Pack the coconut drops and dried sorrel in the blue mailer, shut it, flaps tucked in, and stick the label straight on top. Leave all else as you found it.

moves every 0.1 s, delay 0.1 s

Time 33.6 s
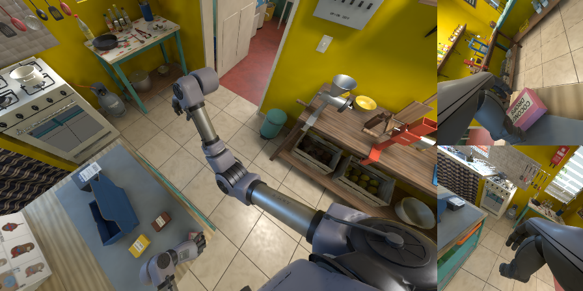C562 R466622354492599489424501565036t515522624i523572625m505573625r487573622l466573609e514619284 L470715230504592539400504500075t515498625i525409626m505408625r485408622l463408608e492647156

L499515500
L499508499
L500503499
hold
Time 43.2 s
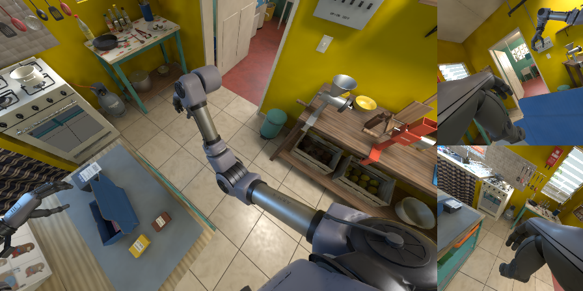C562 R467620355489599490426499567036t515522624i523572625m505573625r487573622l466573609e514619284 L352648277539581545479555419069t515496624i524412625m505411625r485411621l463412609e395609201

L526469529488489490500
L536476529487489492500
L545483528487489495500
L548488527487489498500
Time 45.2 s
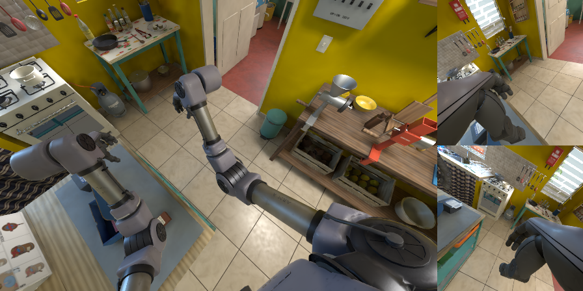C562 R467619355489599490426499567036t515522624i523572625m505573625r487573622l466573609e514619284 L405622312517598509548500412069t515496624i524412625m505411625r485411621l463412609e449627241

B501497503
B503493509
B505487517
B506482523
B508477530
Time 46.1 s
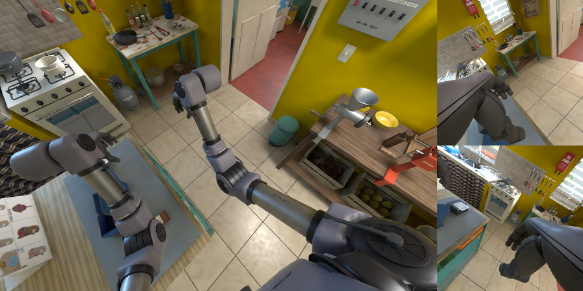C562 R467620355489599490426499567036t515522624i523572625m505573625r487573622l466573609e514619284 L405622312517598509548500412069t515496624i524412625m505411625r485411621l463412609e449627241

B518455559
B520452563
B521448567
B523445572
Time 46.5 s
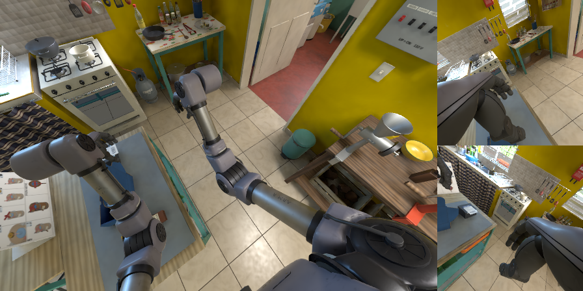C562 R467620355489599490426499567036t515522624i523572625m505573625r487573622l466573609e514619284 L405622312517598509548500412069t515496624i524412625m505411625r485411621l463412609e449627241

B524443576
B526441579
B526439580
B527437582
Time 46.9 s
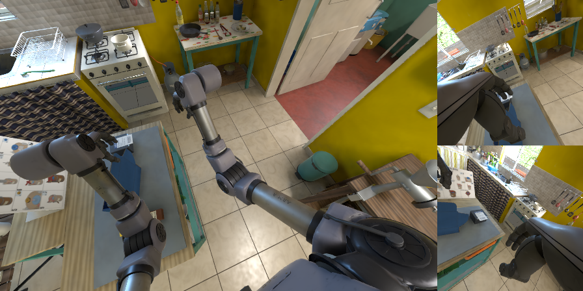C562 R467620355490599490426499567036t515522624i523572625m505573625r487573622l466573609e514619284 L405622312517598509548500412069t515496624i524412625m505411625r485411621l463412609e449627241

B528436585
B529434587
B528435585
B528435585
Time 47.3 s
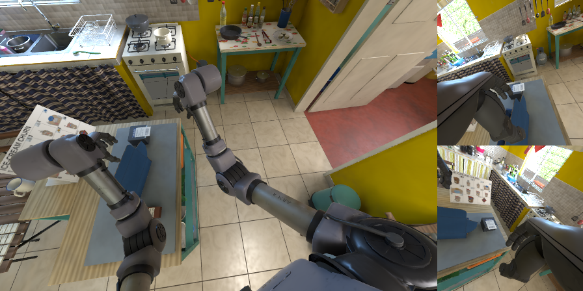C562 R467619355490599490426499567036t515522624i523572625m505573625r487573622l466573609e514619284 L405622312517598510548500412069t515496624i524412625m505411625r485411621l463412609e449627241

B528436586
B527437584
B527437583
B526439580
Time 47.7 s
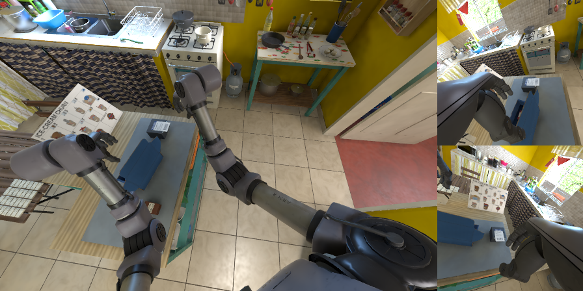C562 R467620355489599490426499567036t515522624i523572625m505573625r487573622l466573609e514619284 L405622312517598509548500412069t515496624i524412625m505411625r485411621l463412609e449627241

B526440579
B524443576
B523446572
B521450565
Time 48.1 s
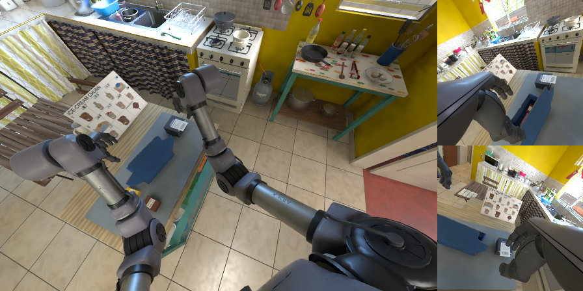C562 R467620355490599490426499567036t515522624i523572625m505573625r487573622l466573609e514619284 L405622312517598509548500412069t515496624i524412625m505411625r485411621l463412609e449627241

B519454560
B517457556
B515461552
B514464547
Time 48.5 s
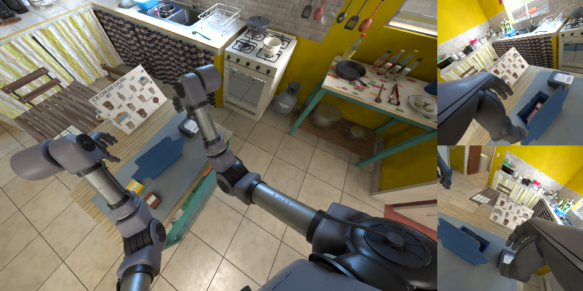C562 R467619355490599490426499567036t515522624i523572625m505573625r487573622l466573609e514619284 L405622312517598509548500412069t515496624i524412625m505411625r485411621l463412609e449627241

B512469540
B510474534
B508479527
B506484521
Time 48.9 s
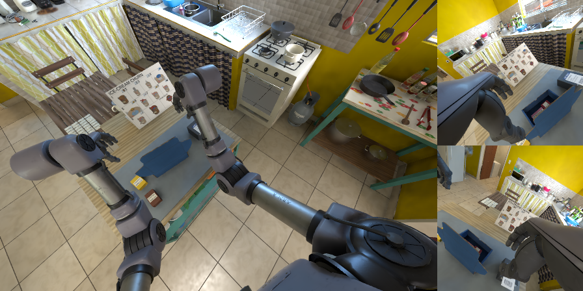C562 R467619355490599490426499567036t515522624i523572625m505573625r487573622l466573609e514619284 L405622312517598509548500412069t515496624i524412625m505411625r485411621l463412609e449627241

B504489514
B502494507
hold
hold
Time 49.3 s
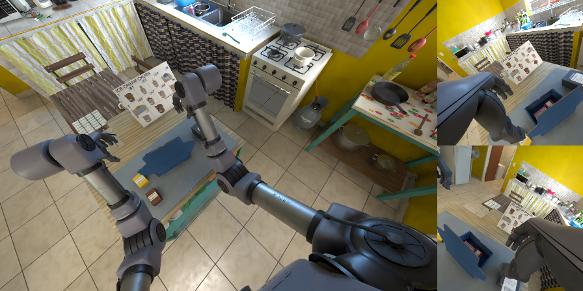C562 R467619355489599490426499567036t515522624i523572625m505573625r487573622l466573609e514619284 L405622312517598509548500412069t515496624i524412625m505411625r485411621l463412609e449627241

hold
hold
hold
R500501500 L500501500
R500505500e500505500 L500505500e500505500
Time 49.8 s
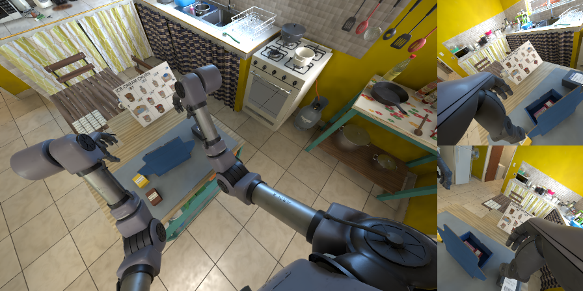C562 R467619355489599490426499567036t515522624i523572625m505573625r487573622l466573609e514619284 L405622312517598509548500412069t515496624i524412625m505411625r485411621l463412609e449627241

R500511500e500511500 L500511500e500512500
R500517500e500517500 L500517500e500517500
R500521500e500521499 L500521500e500521499
R500526500e501523498 L500526500e501523498
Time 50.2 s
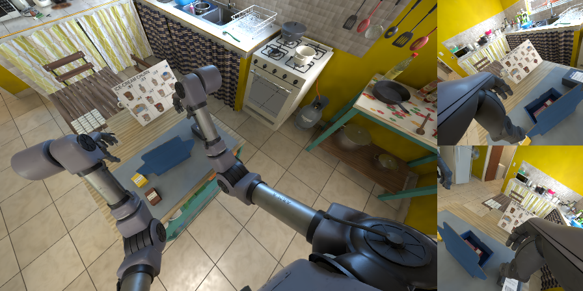C562 R467620355489599490426499567036t515522624i523572625m505573625r487573622l466573609e514620284 L405622312517598509548500412069t515496624i524412625m505411625r485411621l463412609e449627241

R500526500e501523498 L500526500e501523498
R500522500e500521499 L500522500e500521499
R500518500e500520501 L500518500e500520501
R500520500e500521500 L500520500e500521500
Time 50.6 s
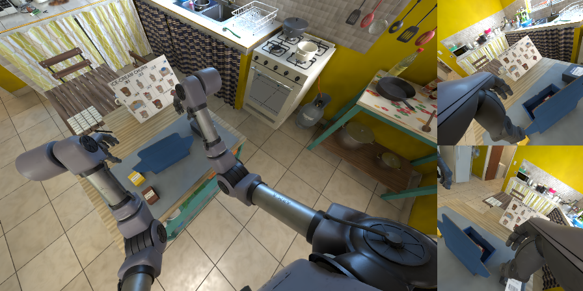C562 R467622355489599490426499567036t515522624i523572625m505573625r487573622l466573609e514620284 L405624312517598509548500412069t515496624i524412625m505411625r485411621l463412609e449628240

R500520500e500520500 L500520500e500520500
R500519500e500520500 L500520500e500520500
R500519500e500520500 L500519500e500520500
R500521500e500521500 L500521500e500521500
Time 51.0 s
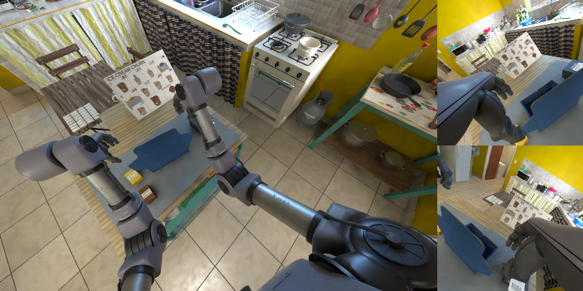C562 R467621355489599490426499567036t515522624i523572625m505573625r487573622l466573609e514620284 L405624312517598509548500412069t515496624i524412625m505411625r485411621l463412609e449628240

R500522500e500521500 L500521500e500521500
R500521500e500521500 L500521500e500521500
R500520500e500520500 L500520500e500520500
R500518500e500519500 L500519500e500520500
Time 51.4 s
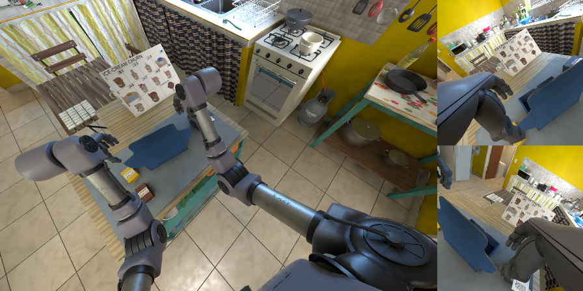C562 R467622355489599490426499567036t515522624i523572625m505573625r487573622l466573609e514620284 L405624312517598509548500412069t515496624i524412625m505411625r485411621l463412609e449628240

R500519500e500520500 L500519500e500520500
R500519500e500520500 L500519500e500520501
R500520500e500521500 L500520500e500521500
R500518500e499520501 L500519500e499520501
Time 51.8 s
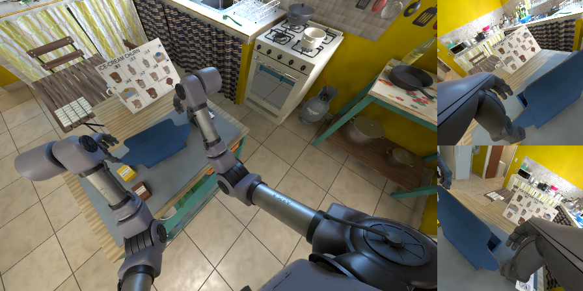C562 R467621355489599490426499567036t515522624i523572625m505573625r487573622l466573609e514620284 L405624312517598509548500412069t515496624i524412625m505411625r485411621l463412609e449628240

R500514500e499517502 L500513500e498517503
R500508500 L500507500e499510502
hold
hold
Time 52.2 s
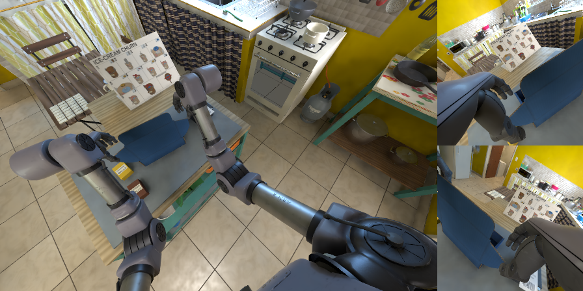C562 R467619355489599490426499567036t515522624i523572625m505573625r487573622l466573609e514619284 L405622312517598509548500412069t515496624i524412625m505411625r485411621l463412609e449627241

hold
hold
hold
R494504499500499499500t500502500i500498500m500497500r500496500l501497500 L498506502499499501500t500497500i500503500m500503500r500503500l501503500
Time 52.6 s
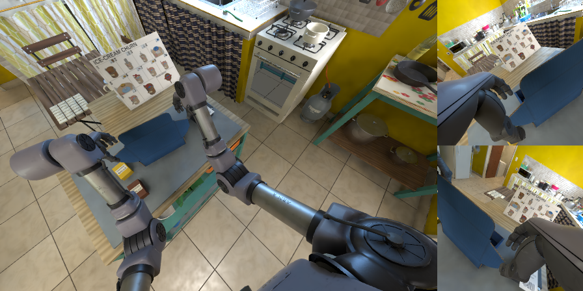C562 R467619355489599490426499567036t515522624i523572625m505573625r487573622l466573609e514619284 L405622312517598509548500412069t515496624i524412625m505411625r485411621l463412609e449627241

R489508498t500504500i500496500m500495500r500495500l501495500 L496512504499498502500t500495500i500505500m500505500r500505500l501504500
R489514498500499499500r500495500l501495500 L497518503t500495500m500505500r500505500l501503500
R492519498t500503500i500496500m500495500r500495500l501495500 L499522501t500495500i500505500m500505500r500505500l500499499
R496522499t500503500i500496500m500495500r500495500l501496500 L500522499t500495500i500505500m500505500r500505500l499498498
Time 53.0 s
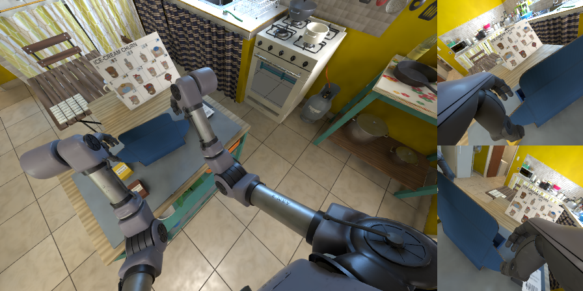C562 R463623354491599490425500566029t515525624i522569625m505568625r487568622l467569609e512619283 L404626313515599509550500413061t515492624i524416625m505415626r486416621l465419611e450628240

R498522500i500496500m500495500r500495500l501495500 L500518499t500495500i500505500m500505500r500505500
R500519500t500503500i500496500m500495500r500495500l501496500 L500510500t500496500i500505500m500505500r500505500
R500515500t500503500i500496500m500495500r500495500l501496500 Lt500496500i500505500m500505500r500505500l500502499
R500508500t500503500i500496500m500495500r500494500l501496500 Lt500496500i500505500m500506500r500505500l501505500
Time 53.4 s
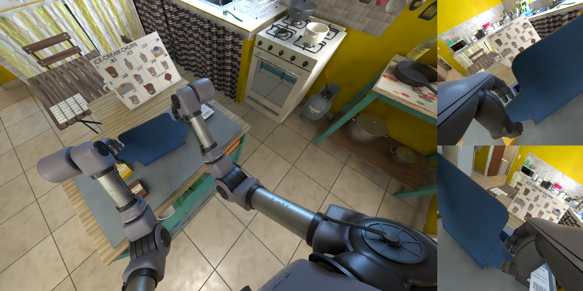C562 R462632354491599490425500566020t515528624i522564625m505562625r488562622l469563609e513623280 L404634313515599509550500413049t515486624i523422625m505421626r486422621l464417609e451631237

Rt500504500i500496500m500495500r500494500l501496500 Lt500496500i500505500m500505500r500505500l501506500
Ri500496500m500495500r501494500l501496500 Lt500496500i500505500m500506500r500505500l501506500
Rt500504500i500496500m500495500r500494500l501495500 Lt500496500i500505500m500506500r500505500l501505500
R500500500t499504500i500496500m500495500l501495500 Lt500496500i500505500m500506500r500505500l501505500
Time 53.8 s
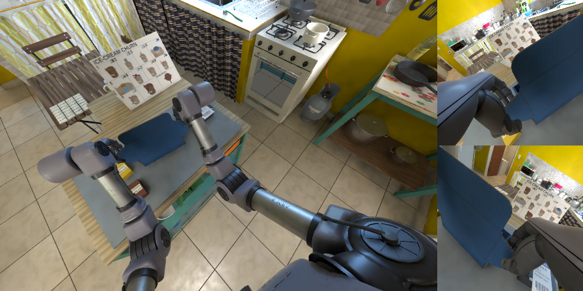C562 R462634354491599490425500566011t516532624i522559625m505556625r489555622l470558609e514624279 L404634313515599509550500413038t515481624i523428625m505428626r487428621l466424609e451631237

Rt499504500i500495500m500496500l501495500 Lt500496500i500505500m500506500r500505500l501505500
Rt500504500i500495500 Lt500496500i500505500m500506500r500505500l501505500
Rt500504500i500495500 Lt500496500i500505500m500506500r500505500l501505500
Rt500501500i500499500 Lt500495500i500505500m500506500r500505500l501505500
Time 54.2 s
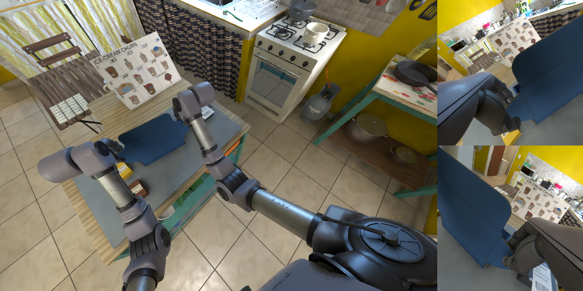C562 R462634354491599490425500566002t515536624i521555626m505551626r489551622l471552609e514624279 L404634313515599509550500413026t515477624i522435625m505436626r488434621l467430609e451631237

Rt501510496i500494497m500497498r500496500l501496500 Lt500495500i499505500m500506500r500505500l501505500
Rt502521492i499489495m500494497 Lt500495500i499505500m500506500r500505500l501505500
Rt503527488i499485493m500492496 Lt500495500i499506500m500506500r500505500l501505500
Lt500495500i499506500m500506500r500505500l501505500
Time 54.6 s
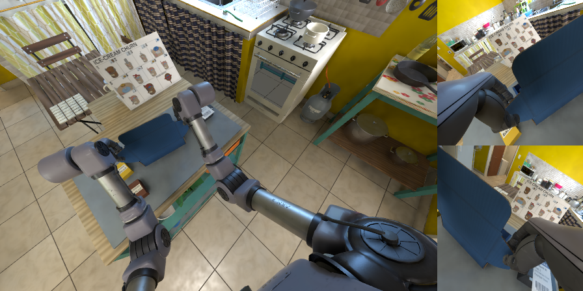C562 R462634354491599490425500566000t515538624i521554625m505550625r489548622l471549609e514624279 L404634313515599509550500413014t515471624i522441626m505444626r488441622l468436609e451631237

Ri499484493m500491496r500495497 Lt499495500i499506500r500505500l501505500
Lt499495500i500505499r500505500l501505500
Lt500495500m500501499l501505500
Lt500494500l501505500
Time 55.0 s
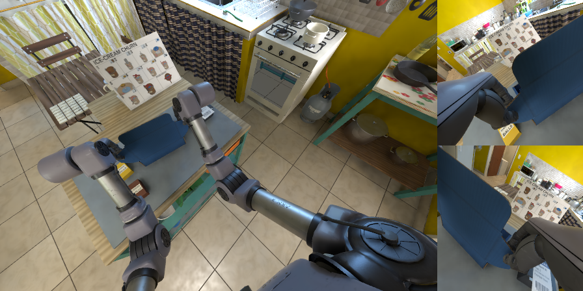C562 R462634354491599490425500566000t515539624i521553625m505550625r489547622l472548609e514624279 L404634313515599509550500413002t515465625i521447626m505449626r489447622l470443609e451631237

R500500500500499499500r500497499 Lt501490497i499506498m500504498r500504500l501507500
R499500501501497499500 L500500501499503500500t502481492i499512496m500507497r500505500l501506500
R498500502501494500500 L499500502500507500500t504473487i499517493m500510495
R497500503501490500500 L498500504500511500500r500504498
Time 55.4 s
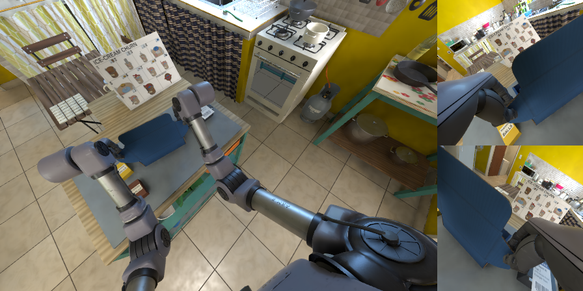C562 R462634354492599490424500565000t515539624i521553625m505550625r489546622l472548609e514623280 L404634313515599508548500412000t515462624i521448626m505449626r489451622l471450610e451631237

R496500503501487499500 L498500506500515500500i499517492m500510495r500504498
R494500504502485499500 L498500507500517500500t503473488m500509496
R494500504502484499500 L498499507500518500500r500502499
R494500503502484499500 L498500506500518500500
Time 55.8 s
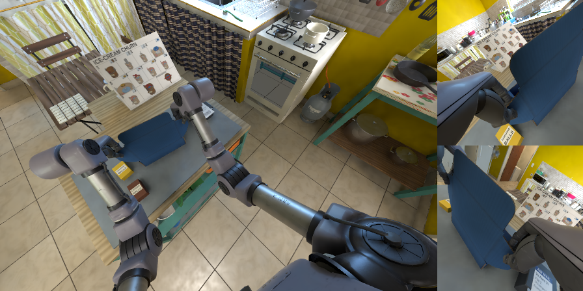C562 R461634356494599491414500550000t515539624i521553625m505549625r489546622l472548609e515621284 L403634315516599505530500404000t515462624i521449625m505451625r489453621l472452609e445629238

R493500502502483499500 L498499507501519500500
R493500502502483500500 L500499507501519500500
R493500501502484500500 L501499507500518500500
R492500500502484500500 L502500508500518499500
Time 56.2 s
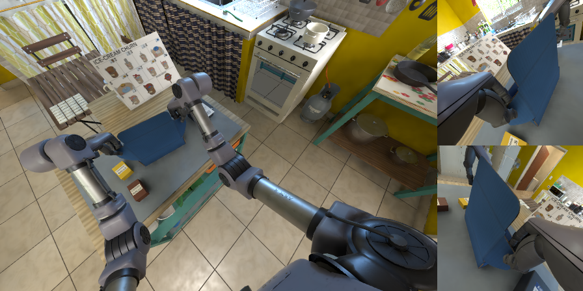C562 R459634357498600493404500528000t515539624i521553625m505549625r489545621l472548609e516616289 L402634318516599500502500400000t515462624i521449626m505451625r489454621l472452609e438624239

R491500500502484500500 L502499508500519499500
R491500500502484500500 L502499508501518500500
R492500499502484500500i499487494r500498499 L503499508501518500500
R492500498502484500500 L504499508500519500500
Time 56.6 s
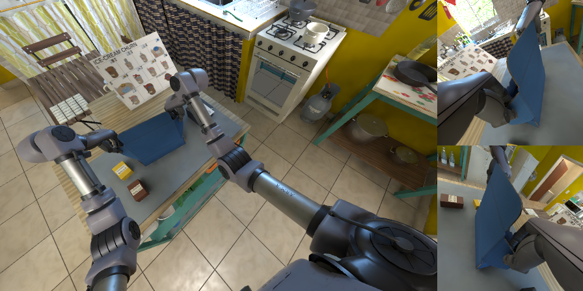C562 R456634358500600496400500505000t514538624i521551625m505549625r489546622l472548609e515610294 L402634320516599496476500403000t514463624i521450625m505451625r489453621l472452609e433617242

R492500498502484501500 L505499507500519500500
R492500497502484501500 L505500507500518500500t505471487i499515493
R492500496502484501500 L506500507500517500500
R492500496502485501500 L506499507500517500500
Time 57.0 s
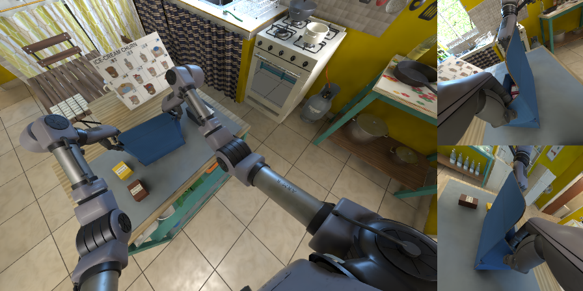C562 R454634358500600499402500481000t514538624i521551625m505549625r489548622l472548609e514603297 L403634323514599491450500414000t514463624i521450625m505451626r489452621l472452609e429608247

R493500497502486500500t505527488i499489495r500495497 L505499506500516499500
R494500497501489500500 L504500505500512499500
R495500497501493501500 L504500504500508500500
hold
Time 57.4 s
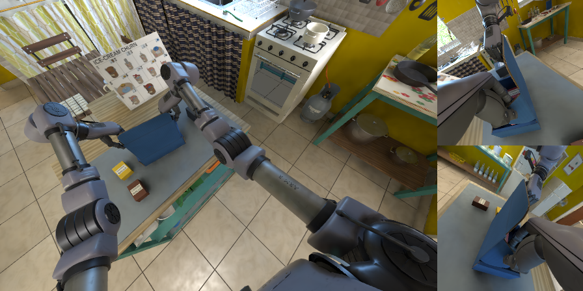C562 R451634357500600501408500462000t514538624i521550624m505549626r489548622l472548609e512594300 L405634325513599488432500427000t514463625i521451625m505451626r489452622l472452609e428596252

R497500498500499500500
L501500501500500500500
hold
R498500499i499491496m500492495 Li499513494
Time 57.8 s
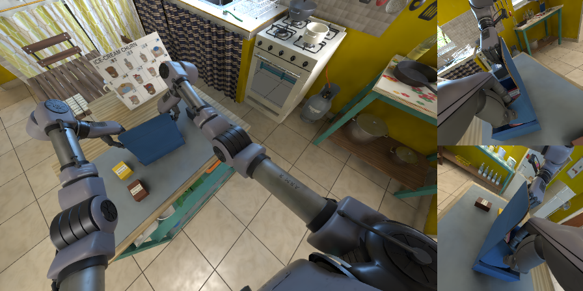C562 R451634357500600501409500459000t514538624i521550624m505549626r489549622l472548609e512592301 L405634325512599488429500430000t514463625i521451625m505451626r489452622l472452609e428593253

R497500498t504521492i499493497m500494496r500495498 L502500502t504477491i499510496m500506497r500502499
R493500496t501507498i500498499m500498499r500498499 L505500505t501492498i500503499m500502499r500501500
R488500494t500499500i500501500m500500501r500501500 L508500509t500501500i500499500m500499500r500499500
R486500493m500501500l500501500 L510500510l500499500
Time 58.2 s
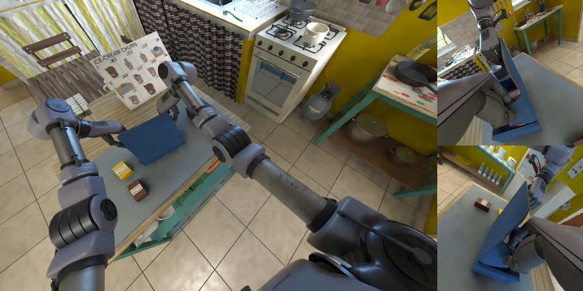C562 R450634356500600501409500459000t514535625i521549624m505550626r489550623l472548609e511592300 L406634326512599488428500430000t514466625i520452625m505451626r489450622l472452609e428592253

R486500493t501502499i500503501r500500499l500502500 L511501510t501498499i500497501m500498500r500500499l500498500
R488501492t501504499i500502500m500502500r500500499 L512501508i500498500r500500499
R489501490t502504498i500503500m500504500r500502499l499504500 L513500507t502496498i500496500m500497500r500498499l499496500
R490501489t502502498i501507500m500509500r499506499l499506500 L513501506t502496498i501491500m500492500r500495500l499494500
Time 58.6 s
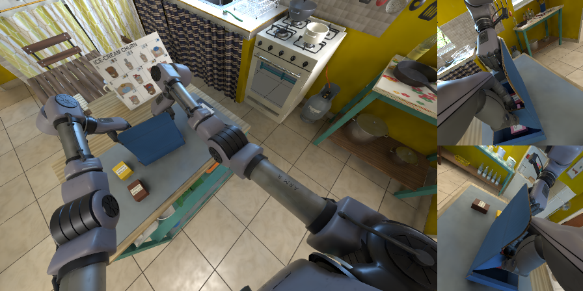C562 R445634353499600501409500459008t513529625i521552624m505551626r489552623l471550609e509590299 L410634330512599488429500430009t513473626i521450625m505449626r489448622l471450609e430590255

R490500489t503499498i501511501m500517501r499515500l497514500 L513501506t502499498i501488501m500487500r499491499l497487500
R493500493t503496498i501513501m500514499r499516500l497516500 L509500504t503500498i501487501m500487500r499489500l497484500
R498500498500501500500t503493499i501513501m500514499r499509499l498511500 L503500501t503504498i501488500m500486499r499487500l498489500
R501498502500504500500t502490499i501512500m500510499r499509499l498512500 L497498499500496500500t502508499i501489500m500489500l498489500
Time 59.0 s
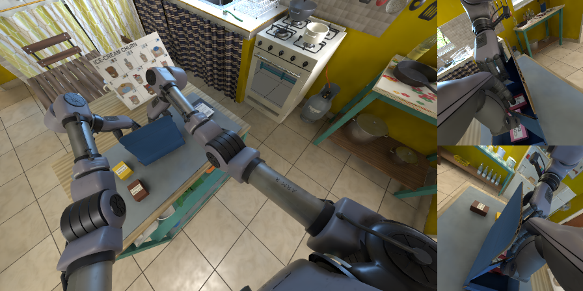C562 R442634350499600501409500459029t515523624i522565625m505568625r487567622l468565609e507592296 L414634331512599488429500430026t515476624i522436626m505435626r488438621l468435609e433592256

R504494505500508500500t502488499i501511500m500509500r499510500l498512500 L493495498500492500500t502511499i501489500m500489500r499490500l498489500
R507490509500512500500t501486499i501511500m500509500r499512500l497513500 L489491496500488500500t501513499i501489500m500490500r499489500l498489500
R509488512500515500500t501485499i501511500m500510500r499513500l498510500 L486487495500485500500t501515499i501489500m500490500r499488500l498489500
R510486514500518500500t500485499i501511500m500511500r499512500l498508500 L484485495500482500500t501516499i501489500m500490500r499487500l498489500
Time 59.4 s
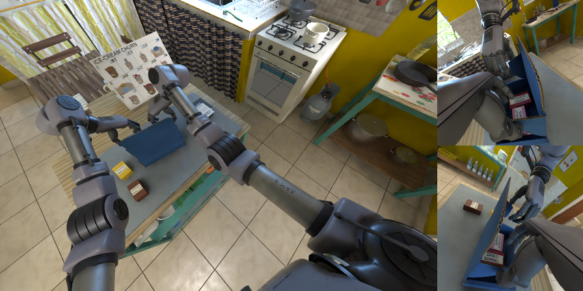C562 R444631353499600501404500471059t516506623i523580625m505580625r486579622l465580609e508596296 L411631330513599490439500421055t516491623i523421625m505421625r487424622l465422610e432596254

R510486513499519500500t499494501 L484486495500481500500t500511500i501491500m500491500r499489500l499494500
R511489510497518502500t499504502 L487490493500482498500t499501502
R512494506495517504500t499507502m500501500 L490494492501482496500t498494502l500498500
R515497502492516506500t499506501 L494497489501482494500t499493501l500499500
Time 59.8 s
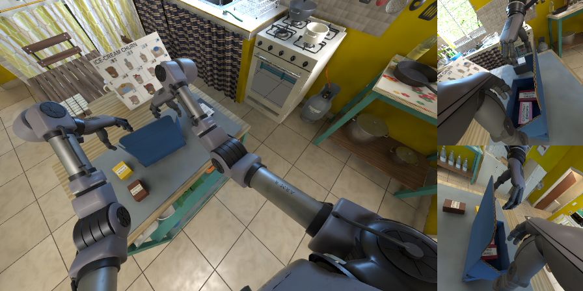C562 R448625357497600499400497498074t516500624i524589625m505589625r485589622l464586609e510601295 L405625328517598495462501407076t516502624i524411626m505411625r485411622l464414610e431604250

R517498499491515507500 L496499486502483492500l500499500
R519498498491514507500 L496499484503484492500t500498500l500499500
R521498499490514507500t500501500 L495498482503484492500
R522499499490514508500 L495497479502483492500
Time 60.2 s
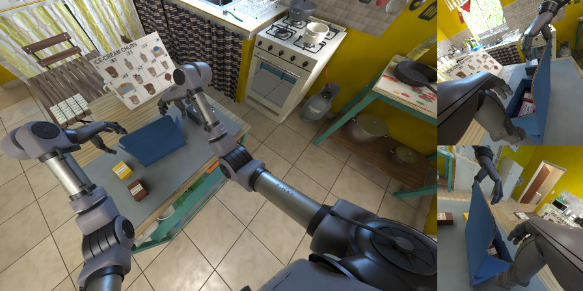C562 R455624357485598488403488522070t515504624i524589625m505589625r485589622l464586609e516611294 L403624322528596504488508401071t515496624i524411625m505410625r485411622l463412609e430615242

R521501498490513508500 L496498478502484492500l500499500
R520503497490514507500 L496501477502483492500
R519506496490514507500 L497504478502483492500
R516508496490514508500 L499508481502484492500
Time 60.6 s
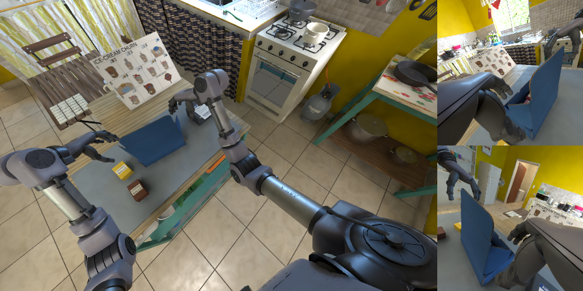C562 R464624355471593478412483544070t515504624i524589625m505589625r485589622l464586609e526622292 L402624313537592516514511402070t515496624i524411625m505410625r485411622l463411609e429626231

R514510496490514508500 L500511484503484492500
R511511496490514507500 L502514487503483492500
R508512496490514507500 L503515490502483492500
R506512496490515508500 L505515494502483492500
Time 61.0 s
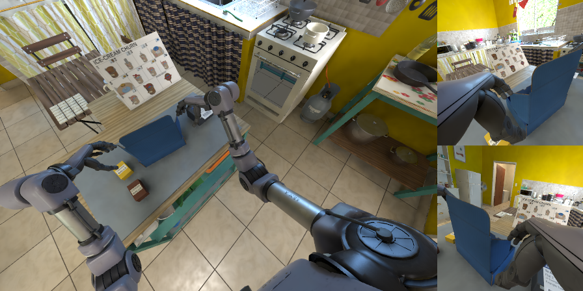C562 R468628353455585473425481564070t515504624i524589625m505589625r485589622l464586609e535631288 L402628307542586529540512409070t515496624i524411625m505410625r485411622l463412609e431636219

R504513495490515508500 L506514497502483492500
R502513495490514507500 L506513500503483492500
R500512496490514507500 L505512502503484492500
R498510496490514508500 L505510503502483492500
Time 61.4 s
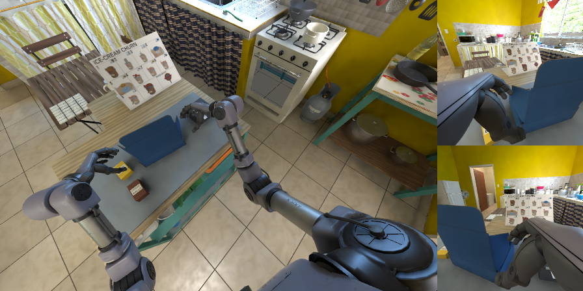C562 R469633351440575473443484581070t515504624i524589625m505589625r485589622l464586609e539639280 L404634307543580543562509422070t515496624i524411625m505410625r485411622l463412609e440642214

R496509496491515508500 L505508503502483492500
R495508497491514507500 L506506504502484493500
R494507497490514507500 L505504505502485494500
R494505497491514507500 L503502505502489495500
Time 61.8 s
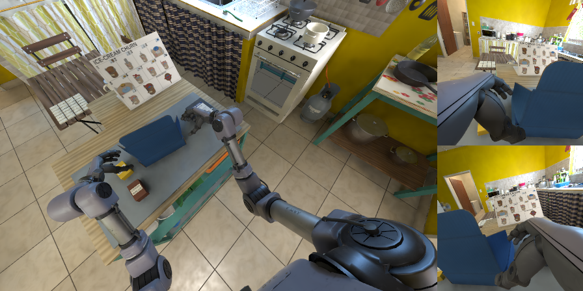C562 R467636350427564477463491592070t515504624i524589625m505589625r485589622l464586609e539643271 L406636308539573556580503440070t515496624i524411625m505410625r485411622l463412609e452646215

R494504498492513507500 L502502503501493497500
R494502498494509505500 L500501501500496499500
R496502499496506503500 L501500501
R498501500498504502500
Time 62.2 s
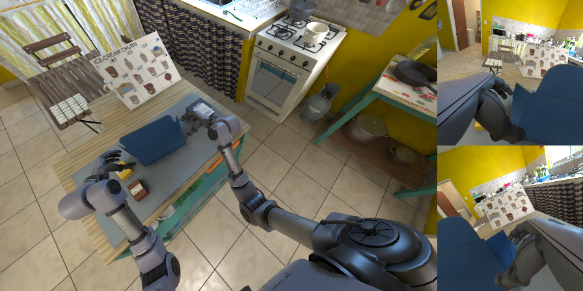C562 R465637349418555483479499598070t515504624i524589625m505589625r485589622l464586609e535645263 L407637310536571560586500448070t515496624i524411625m505410625r485411622l463412609e458646217

hold
hold
hold
R497500496t500502500i500498500m500498500r500498500l500499500 L504500501t500498500i500501500m500502500r500502500l500501500
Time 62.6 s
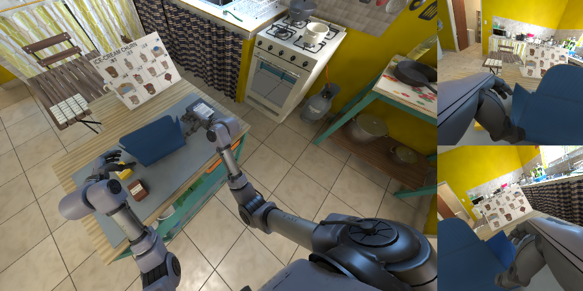C562 R464638349417554485482500598070t515504624i524589625m505589625r485589622l464586609e534645261 L407637310536571560586500448070t515496624i524411625m505410625r485411622l463412609e458646217

R494500493t500505500i499494500m500495500r500495500l501495500 L507500503500501500500t500494500i500505500m500505500r500505500l501505500
R491499495500499500500t500509500i499491500m500492500r501491500l502492500 L507500507500502500500t500491500i499508500m500508500r501508500l501507500
R488499500500497500500t500510500i499490500m500490500r501490500l502491500 L504499512500503500500t500490500i499510500m500510500r501510500l501507499
R488499504500495500500t500511500i499490500m500489500r501489500l502491500 L501499513500504500500t500489500i499511500m500511500r501511500
